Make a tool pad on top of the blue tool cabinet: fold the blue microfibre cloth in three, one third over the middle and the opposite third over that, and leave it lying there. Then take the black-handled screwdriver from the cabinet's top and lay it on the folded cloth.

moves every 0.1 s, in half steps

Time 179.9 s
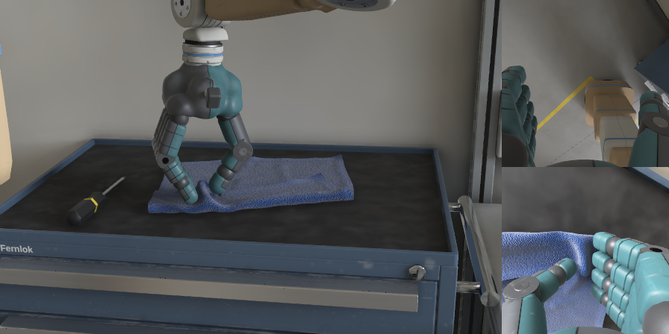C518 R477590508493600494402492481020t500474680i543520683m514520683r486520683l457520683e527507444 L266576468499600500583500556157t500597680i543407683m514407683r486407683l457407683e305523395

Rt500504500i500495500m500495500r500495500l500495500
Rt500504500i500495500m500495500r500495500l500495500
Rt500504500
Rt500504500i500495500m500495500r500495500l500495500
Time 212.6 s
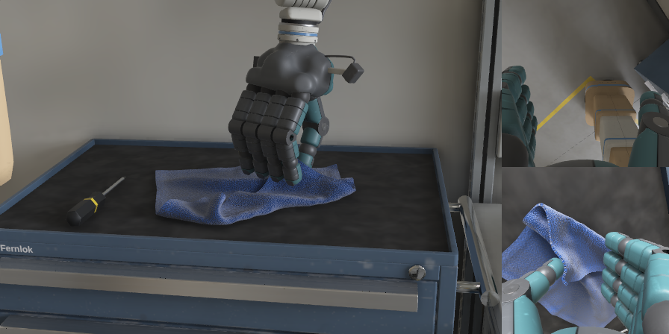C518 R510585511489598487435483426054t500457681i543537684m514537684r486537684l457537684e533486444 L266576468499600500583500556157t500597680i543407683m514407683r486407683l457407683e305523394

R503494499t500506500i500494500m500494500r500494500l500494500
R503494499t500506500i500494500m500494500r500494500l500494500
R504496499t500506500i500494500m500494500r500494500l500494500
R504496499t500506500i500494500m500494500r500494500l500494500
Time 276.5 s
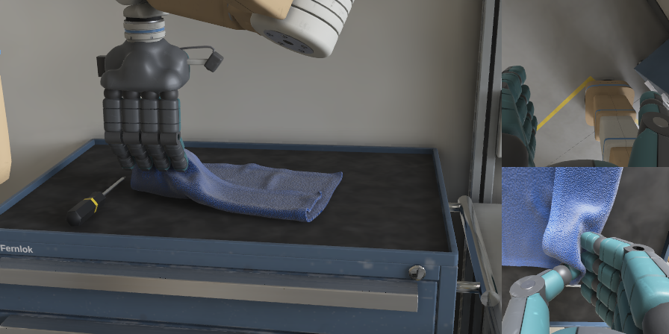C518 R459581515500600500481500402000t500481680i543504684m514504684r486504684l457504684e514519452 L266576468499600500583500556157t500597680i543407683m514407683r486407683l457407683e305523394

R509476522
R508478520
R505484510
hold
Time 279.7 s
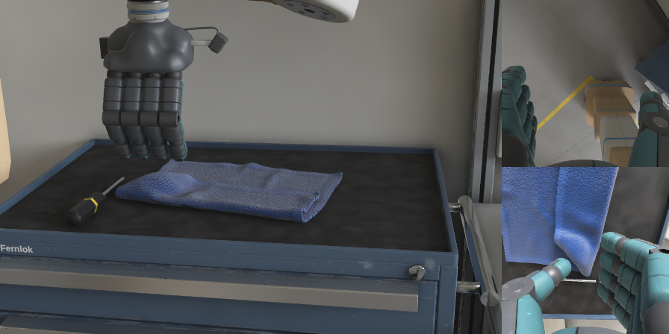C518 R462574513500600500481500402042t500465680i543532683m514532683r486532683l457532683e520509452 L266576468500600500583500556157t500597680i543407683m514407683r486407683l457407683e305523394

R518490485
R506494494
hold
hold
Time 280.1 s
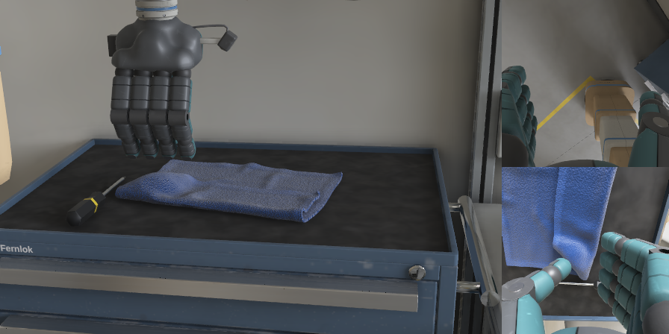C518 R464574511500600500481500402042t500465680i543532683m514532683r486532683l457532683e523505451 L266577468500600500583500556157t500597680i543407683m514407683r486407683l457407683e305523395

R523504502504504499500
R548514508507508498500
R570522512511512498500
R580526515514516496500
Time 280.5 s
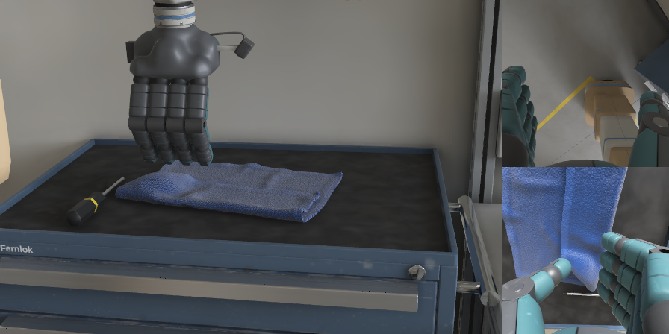C518 R471576513501600503477503403042t500465680i543532683m514532683r486532683l457532683e527499448 L266576468499600500583500556157t500597680i543407683m514407683r486407683l457407683e305523394

R580528515514516496500
R569526513512514496500
R548528508508508496500
R525530500
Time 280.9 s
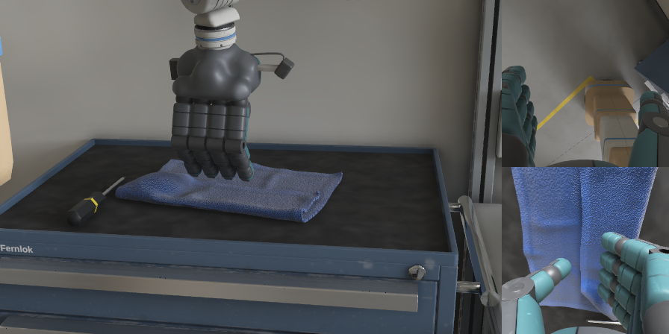C518 R487584517504599512466513407042t500465680i543532683m514532683r486532683l457532683e531495444 L266576468500600500583500556157t500597680i543407683m514407683r486407683l457407683e305523394

R515530494
R513526492
R522516491503500499500
R533506490
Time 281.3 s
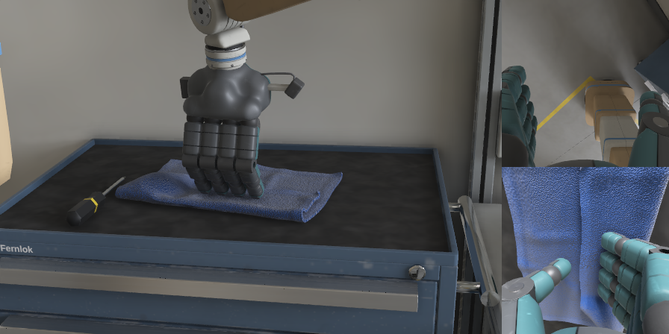C518 R491591517504599513466514407042t500465680i543532683m514532683r486532683l457532683e531499441 L266576468500600500583500556157t500597680i543407683m514407683r486407683l457407683e305523394

R540498488
R543496487
R543496487
R542496489
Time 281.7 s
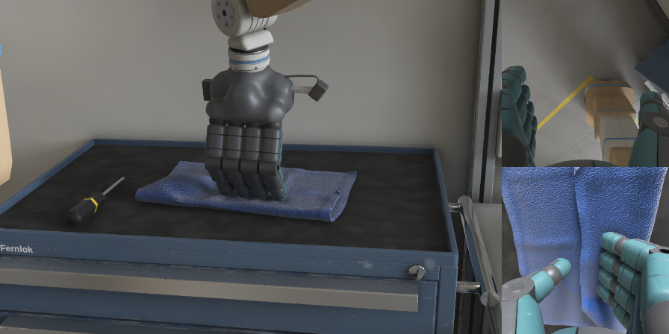C518 R500592515504599513466514407042t500465680i543532683m514532683r486532683l457532683e534491439 L266576468500600500583500556157t500597680i543407683m514407683r486407683l457407683e305523394

R544494490
R542490489
R531476490
R518458491
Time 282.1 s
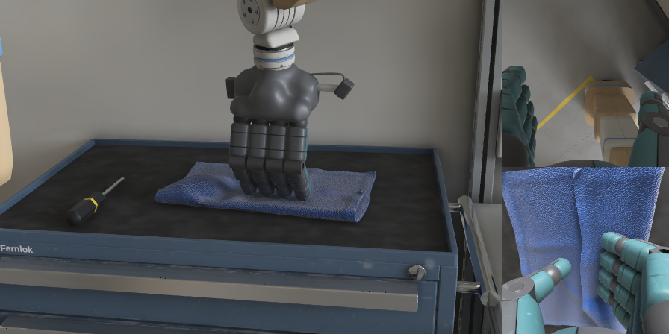C518 R508590514504599513466514407042t500465680i543532683m514532683r486532683l457532683e536481440 L266576468499600500583500556157t500597680i543407683m514407683r486407683l457407683e305523395

R492450493498500499500
R465452492
R437466491497500501500
R419482489495500502500
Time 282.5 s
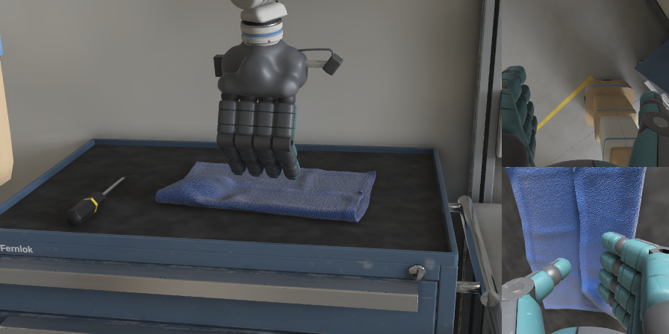C518 R502582513504599512466512407042t500465680i543532683m514532683r486532683l457532683e533468445 L266577468500600500583500556157t500597680i543407683m514407683r486407683l457407683e305523395

R412490486495500502500
R410490486495500502500
R409490488495500502500
R411492488495502502500
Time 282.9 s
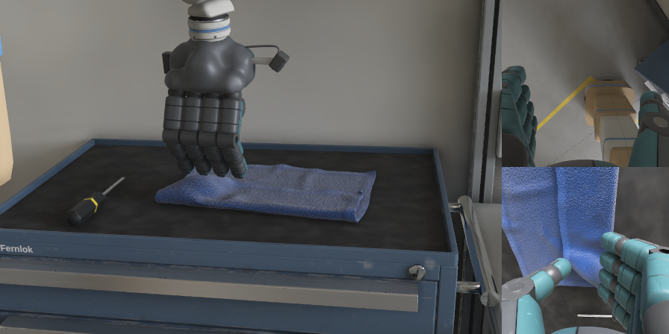C518 R482580511503600507466508406042t500465680i543532683m514532683r486532683l457532683e532489445 L266576468499600500583500556157t500597680i543407683m514407683r486407683l457407683e305523394

R427492490495502502500
R448492491
R473494493
hold
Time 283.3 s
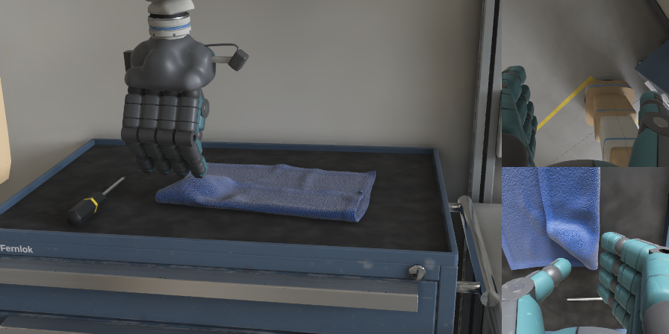C518 R470579510502600505465506407042t500465680i543532683m514532683r486532683l457532683e527503447 L266576468499600500583500556157t500597680i543407683m514407683r486407683l457407683e305523394

hold
hold
hold
hold
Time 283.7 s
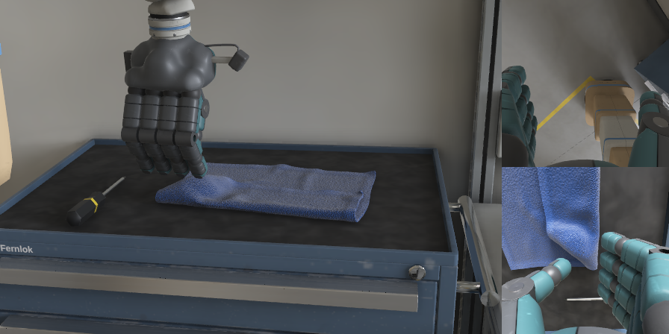C518 R470580509502600505465505406042t500465680i543532683m514532683r486532683l457532683e527503447 L266576468499600500583500556157t500597680i543407683m514407683r486407683l457407683e305523394

R500516487
R499536478503498499500
R500544475
R500536477504498499500
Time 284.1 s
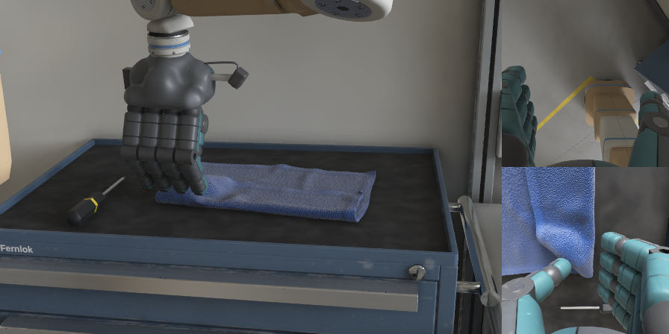C518 R470586507502600506466506406042t500465680i543532683m514532683r486532683l457532683e526511442 L266576468499600500583500556157t500597680i543407683m514407683r486407683l457407683e305523394

R499520485
hold
hold
R501496498
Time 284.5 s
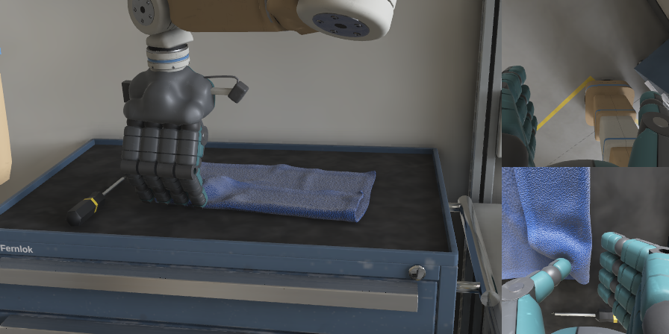C518 R469590505502600507466508406042t500465680i543532683m514532683r486532683l457532683e525514440 L266576468500600500583500556157t500597680i543407683m514407683r486407683l457407683e305523395

hold
R501500496
R501504496
R501506498500502500500
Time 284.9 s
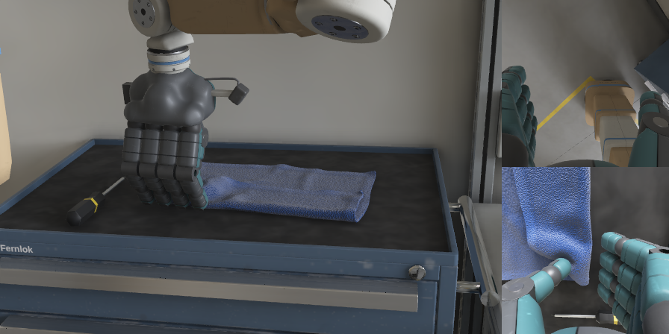C518 R470591505502600507466508406042t500465680i543532683m514532683r486532683l457532683e525515439 L266576468499600500583500556157t500597680i543407683m514407683r486407683l457407683e305523395

R501506498
R501506498
R499506496
R499506496
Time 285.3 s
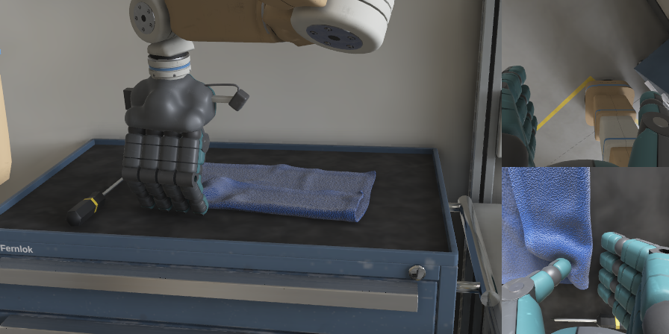C518 R470593505502600507466508406042t500465680i543532683m514532683r486532683l457532683e524517439 L266576468500600500583500556157t500597680i543407683m514407683r486407683l457407683e305523395

R501506498
R499496496
R499494496
hold
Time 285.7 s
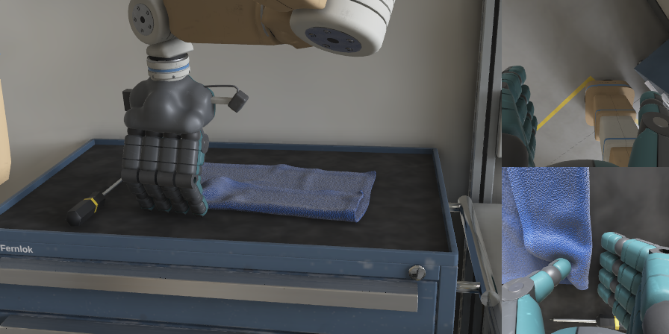C518 R469593505503600508466508406042t500465680i543532683m514532683r486532683l457532683e524517438 L266576468499600500583500556157t500597680i543407683m514407683r486407683l457407683e305523395

hold
hold
hold
R502496501t500501500i500499500m500499500r500499500l500499500
R503496503t500505500i500495500m500495500r500495500l500495500
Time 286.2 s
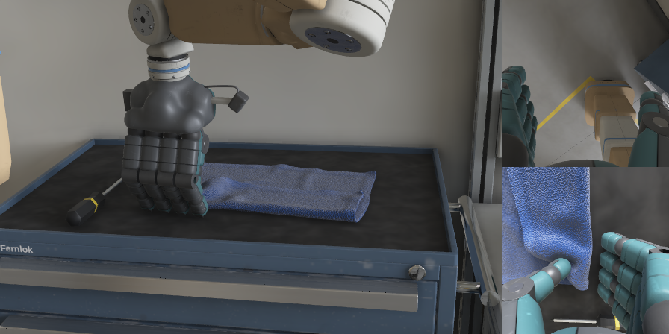C518 R470593505503600507466508406042t500465680i543532683m514532683r486532683l457532683e523517439 L266576468499600500583500556157t500597680i543407683m514407683r486407683l457407683e305523395

R503498503
R503498503t500505500i500495500m500495500r500495500l500495500
R504496501t500505500i500495500m500495500r500495500l500495500
R504496501t500505500i500496500m500496500r500496500l500496500
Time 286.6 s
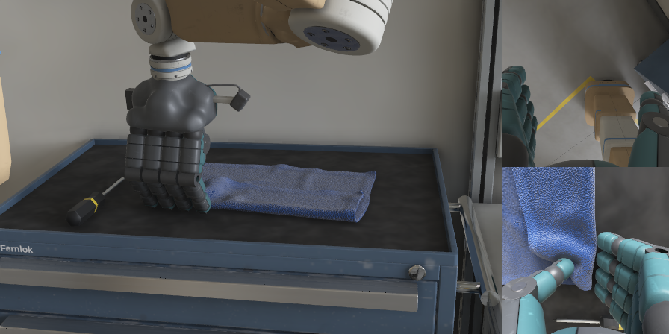C518 R470593507502600507466508406031t500470680i543527683m514527683r486527683l457527683e523517439 L266576468499600500583500556157t500597680i543407683m514407683r486407683l457407683e305523395

R502498501t500504500i500496500m500496500r500496500l500496500
R502498501t500504500i500496500m500496500r500496500l500496500
R502498501t500504500i500496500m500496500r500496500l500496500
R503496503t500504500i500496500m500496500r500496500l500496500
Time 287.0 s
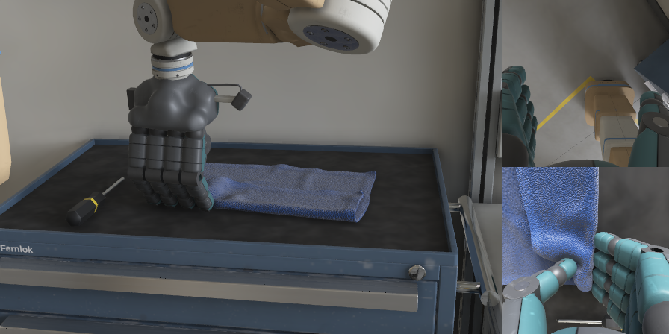C518 R471593508503600507466508406022t500474680i543522683m514522683r486522683l457522683e523517440 L266576468499600500583500556157t500597680i543407683m514407683r486407683l457407683e305523395

R503496503t500504500i500496500m500496500r500496500l500496500
R502498501t500504500i500496500m500496500r500496500l500496500
Ri500496500m500496500r500496500l500496500
R501498498t500503500i500496500m500496500r500496500l500496500
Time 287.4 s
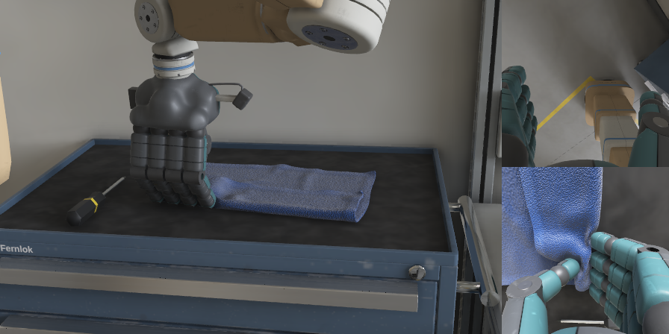C518 R471593509502600507466508406014t500478680i543517683m514517683r486517683l457517683e523517440 L266576468499600500583500556157t500597680i543407683m514407683r486407683l457407683e305523395

Rt500504500i500496500m500496500r500496500l500496500
Ri500496500m500496500r500496500l500496500
Ri500496500m500496500r500496500l500496500
Rt500504500i500496500m500496500r500496500l500496500
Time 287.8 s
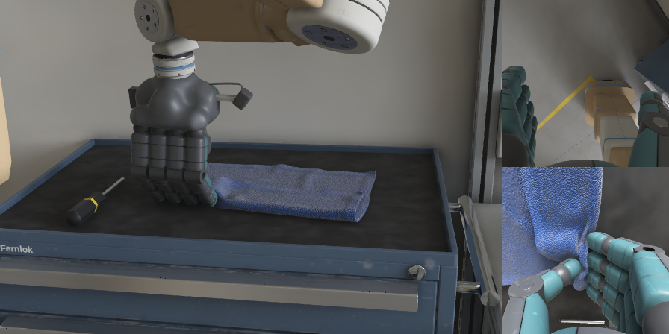C518 R471593509503600507466508406007t500480680i543513683m514513683r486513683l457513683e523517440 L266576468499600500583500556157t500597680i543407683m514407683r486407683l457407683e305523395

Ri500495500m500495500r500495500l500495500
Rt500504500i500495500m500495500r500495500l500495500
Rt500499500i500495500m500495500r500495500l500495500
R501496496i500495500m500495500r500495500l500495500
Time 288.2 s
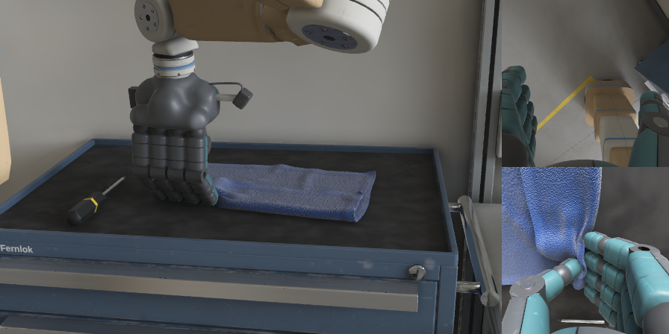C518 R471593509503600507466508406003t500480681i543509684m514509684r486509684l457509684e523517440 L266576468499600500583500556157t500597680i543407683m514407683r486407683l457407683e305523395

R506484500500502500500t500501500i500499500m500499500r500499500l500499500
R513472506500504500500t500513496i500496498m500496498r500496498l500496498
R515462512500506500500t500524490i500492496m500492496r500492496l500492496
R515458512t500531485i500488494m500488494r500488494l500488494
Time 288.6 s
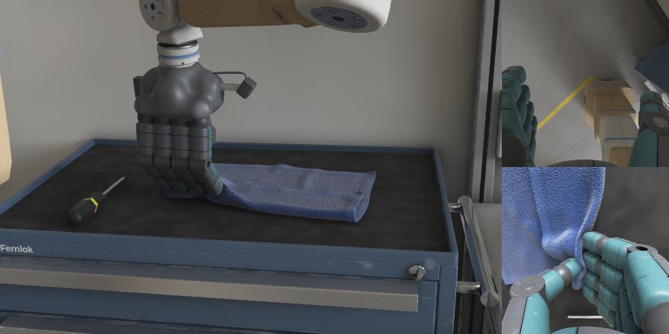C518 R473588511503600507463508407000t500482680i543507684m514507684r486507684l457507684e525511443 L266576468499600500583500556157t500597680i543407683m514407683r486407683l457407683e305523395

R514458509500504500500t500529485i500488494m500488494r500488494l500488494
R511464504500504500500
R506478502
hold
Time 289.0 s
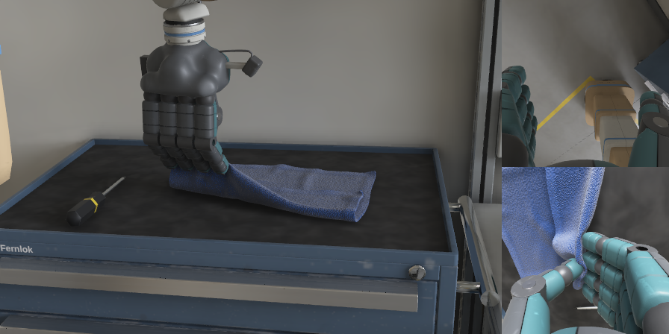C518 R475582513503600507461507408000t500483680i543506683m514506683r486506683l457506683e528502446 L266576468500600500583500556157t500597680i543407683m514407683r486407683l457407683e305523394

hold
R501496496
hold
R503492497
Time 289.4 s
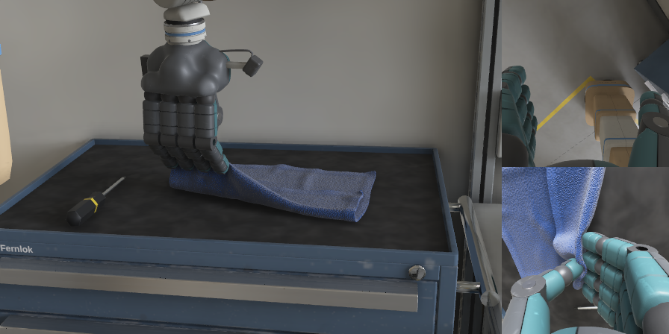C518 R475582513503600507461507408000t500483680i543506683m514506683r486506683l457506683e528502446 L266576468499600500583500556157t500597680i543407683m514407683r486407683l457407683e305523394

R509478503500504500500
R519462511502508501500
R526452515502510501500
R530446517500512500500
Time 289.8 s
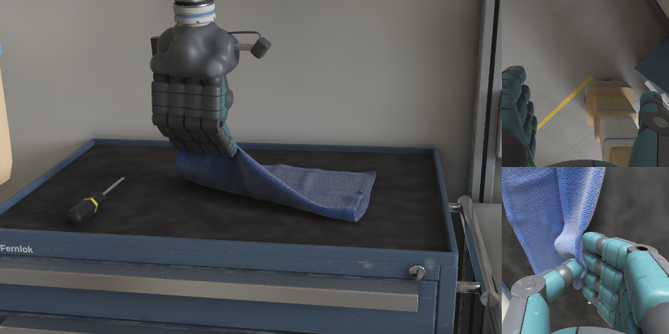C518 R480574516503600507455508411000t500483680i543506683m514506683r486506683l457506683e530491448 L266576468499600500583500556157t500597680i543407683m514407683r486407683l457407683e305523394

R533446522500514500500
R534450524502516501500
R535456527502518501500
R538460530501520498500
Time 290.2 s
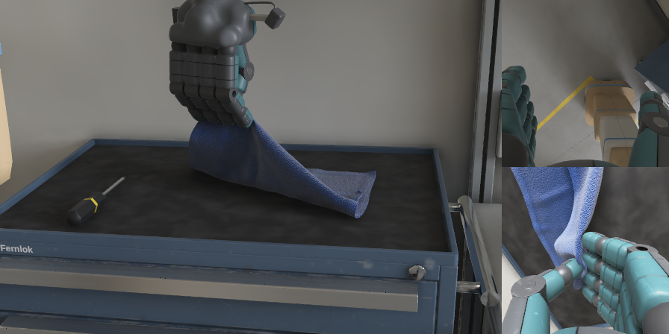C518 R486566522504600507446508416000t500483680i543506683m514506683r486506683l457506683e530475451 L266576468500600500583500556157t500597680i543407683m514407683r486407683l457407683e305523394

R539464533501522498500
R541470533502524501500
R541472533502526501500
R538474532501526498500
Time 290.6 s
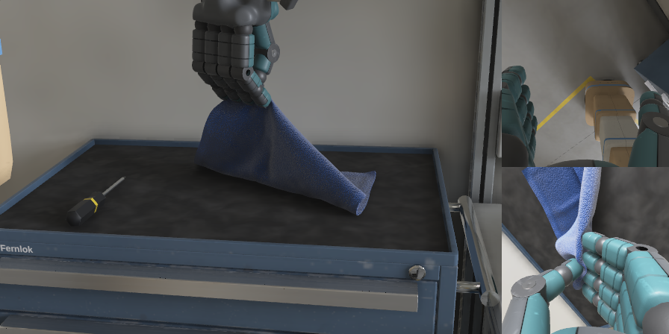C518 R496559532505600506430507429000t500483679i543506683m514506683r486506683l457506683e528474454 L266576468499600500583500556157t500597680i543407683m514407683r486407683l457407683e305523394

R531478528501520498500
R523482519501516498500
R515488505
R505492498503502499500
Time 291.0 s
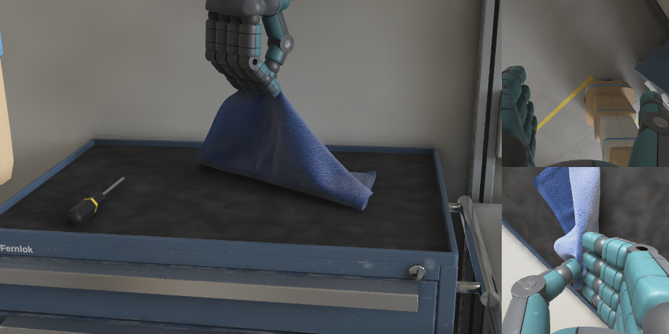C518 R500557536506600505423508436000t500483679i543506683m514506683r486506683l457506683e527478456 L266576468499600500583500556157t500597680i543407683m514407683r486407683l457407683e305523394

hold
hold
hold
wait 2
R501494492
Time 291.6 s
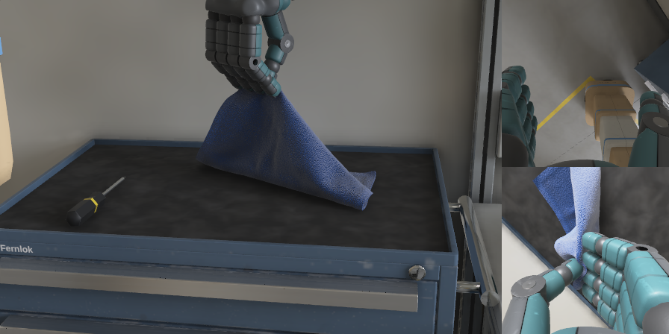C518 R500557536506600505423508436000t500483679i543506683m514506683r486506683l457506683e527478455 L266576468499600500583500556157t500597680i543407683m514407683r486407683l457407683e305523394

hold
hold
hold
R502494494
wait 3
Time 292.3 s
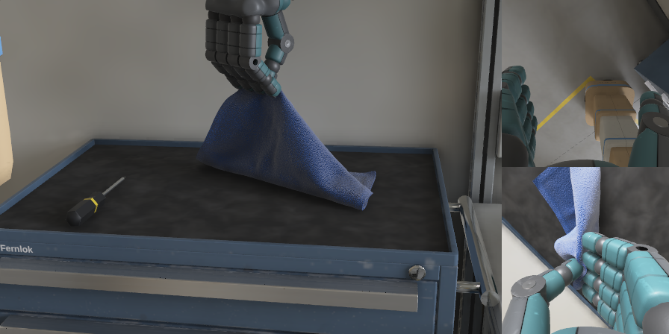C518 R500557536506600505423508436000t500483679i543506683m514506683r486506683l457506683e527477455 L266576468499600500583500556157t500597680i543407683m514407683r486407683l457407683e305523394

R488506485500492500500
R474520476500484500500
R462530470500476500500
R455536465502472501500
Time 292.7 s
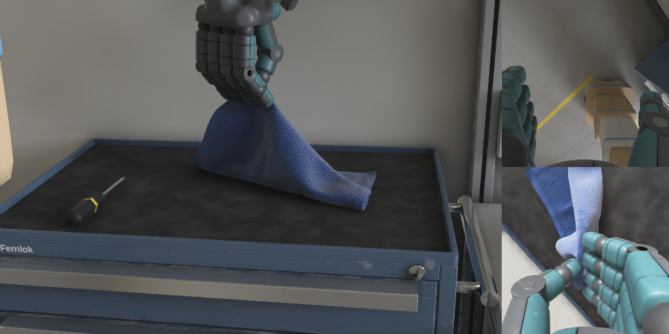C518 R495562533506600506431508428000t500483679i543506683m514506683r486506683l457506683e527481454 L266576468499600500583500556157t500597680i543407683m514407683r486407683l457407683e305523394

R452540462502470501500
R452540462500468500500
R453540465500470500500
R455538465499472502500
